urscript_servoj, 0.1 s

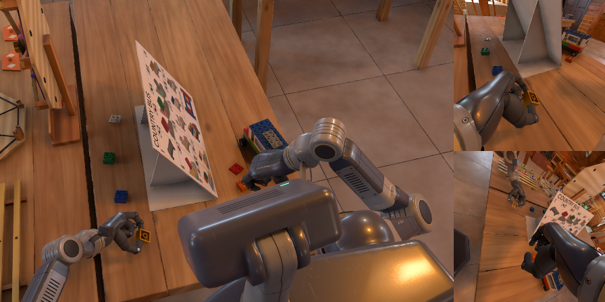R joints 68 63 -52 125 87 -98 -2, 361 -199 203, 0 0 -100, 66 75 0, 7, tips 18 31 107, 18 63 107, 7 43 74, -10 40 66, -21 39 60. L joints 60 61 -98 91 100 -41 5, 476 83 32, -27 -62 -74, -92 40 0, 16, tips 17 -25 107, 17 -67 108, 6 -44 63, -10 -41 57, -21 -41 51. Torso joints 484. Base. Camera -180 160 1129, 58 -28 -77, -44 -90 0
servoj([1.1888, 1.0976, -0.9121, 2.1884, 1.5154, -1.7122, -0.0311]) # right
rq_move(237) # right
set_thumb([0.018, 0.031, 0.107]) # right
set_index([0.018, 0.063, 0.107]) # right
set_middle([0.007, 0.043, 0.074]) # right
set_ring([-0.010, 0.040, 0.066]) # right
set_little([-0.021, 0.039, 0.060]) # right
servoj([1.0538, 1.0604, -1.7086, 1.5815, 1.7498, -0.7192, 0.0801]) # left
rq_move(213) # left
set_thumb([0.017, -0.025, 0.107]) # left
set_index([0.017, -0.067, 0.108]) # left
set_middle([0.006, -0.044, 0.063]) # left
set_ring([-0.010, -0.041, 0.057]) # left
set_little([-0.021, -0.041, 0.051]) # left
set_torso([0.484])
set_base([0.000, 0.000, 0.0000])

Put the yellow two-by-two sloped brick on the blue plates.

servoj([1.1896, 1.0955, -0.9137, 2.1883, 1.5134, -1.7119, -0.0328]) # right
set_middle([0.006, 0.044, 0.075]) # right
set_little([-0.021, 0.039, 0.059]) # right
servoj([1.0300, 1.1521, -1.7379, 1.6490, 1.6437, -0.6749, 0.2167]) # left
rq_move(253) # left
set_thumb([0.017, -0.027, 0.106]) # left
set_index([0.018, -0.062, 0.106]) # left
set_middle([0.006, -0.045, 0.064]) # left
set_ring([-0.010, -0.043, 0.056]) # left
set_little([-0.021, -0.041, 0.052]) # left
set_base([0.000, 0.000, -0.0001])
